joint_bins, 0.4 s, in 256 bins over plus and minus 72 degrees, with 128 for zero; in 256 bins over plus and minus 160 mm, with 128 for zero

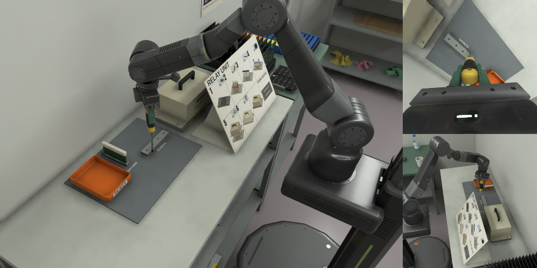R joints -24 50 65 0 66 155, 634 186 178, -2 0 -100, -75 66 1, 32. Torso joints 527. Base. Camera 74 901 934, 34 -66 -68, -87 -50 5

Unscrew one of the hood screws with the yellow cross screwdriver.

131 124 128 129 133 118 51 128 128 128 128
